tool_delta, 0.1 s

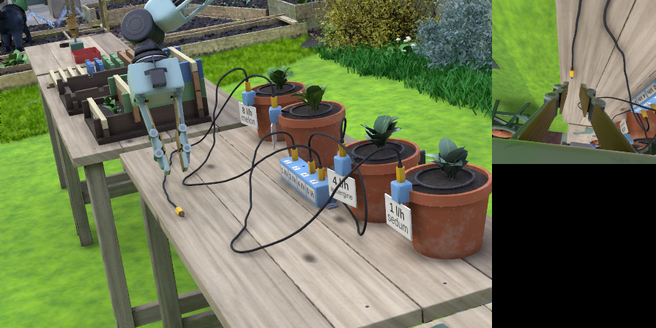R -234 573 1655, 15 81 -57, 96 3 29, 30. Base. Camera 686, -4 34 94, 99 12 0

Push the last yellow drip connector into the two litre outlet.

R507488521496501497500 B500500500
